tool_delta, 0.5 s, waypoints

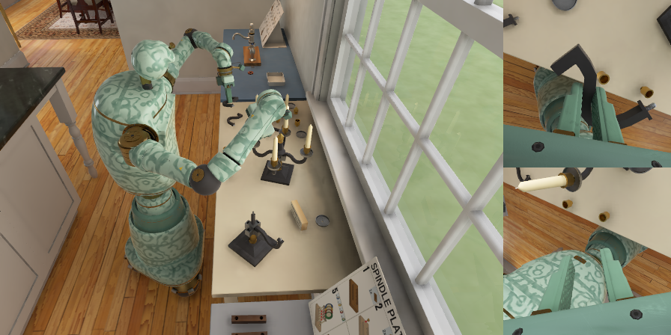R 4 675 923, -26 82 51, 40 57 -72, 30. L -103 790 1332, 11 97 -21, 29 -24 -93, 12. Base. Camera 1023, 0 68 74, 100 0 0

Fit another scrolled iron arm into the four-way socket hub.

R502498501501500502500 L493603431475508526488 B500500500
